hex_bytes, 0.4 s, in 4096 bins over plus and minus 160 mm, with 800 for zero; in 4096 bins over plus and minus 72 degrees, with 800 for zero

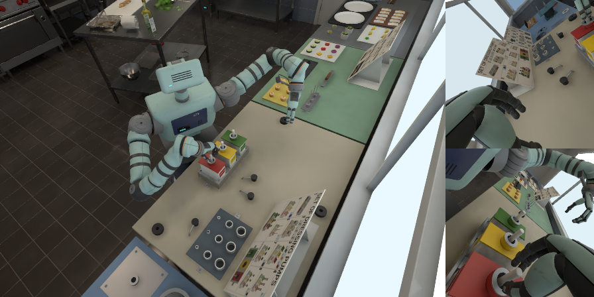R -111 852 665, 5 100 5, 80 -8 60, 22, tips 13 22 104, 19 57 106, 6 57 105. L 246 769 807, 0 100 0, 15 0 99, 46, tips 13 -10 104, 20 -68 106, 5 -68 105. Base. Camera 1019, -5 77 64, 100 7 0

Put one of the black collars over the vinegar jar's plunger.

7FE7FD72480180080E9187FE7BF80080D83B8008008438008008008008008008006E3800800800800800800800800800800800800
